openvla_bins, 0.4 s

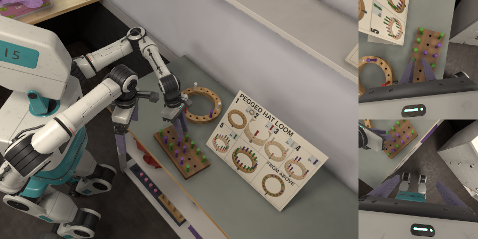R -170 47 1040, -8 61 79, -19 77 -61, 128. L 16 55 1319, 21 72 66, -53 65 -54, 27. Base. Camera 1178, 8 -61 -79

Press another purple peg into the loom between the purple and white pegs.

128 128 128 128 128 128 255 120 138 128 127 130 129 54 128 128 128
